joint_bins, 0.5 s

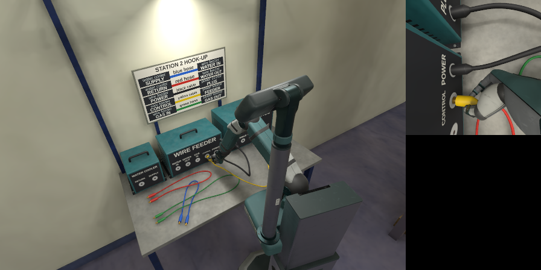R joints -22 47 107 -5 142, 626 241 926, 62 65 -43, -2 -54 -84, 9, tips 13 29 124, 15 62 125, 6 45 63. Torso joints 722. Base. Camera -477 459 1977, 79 -13 -59, -24 -97 -10

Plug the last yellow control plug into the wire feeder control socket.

128 129 126 129 128 0 128 136 124 130 120 124 128 128 128 128 128 128 128
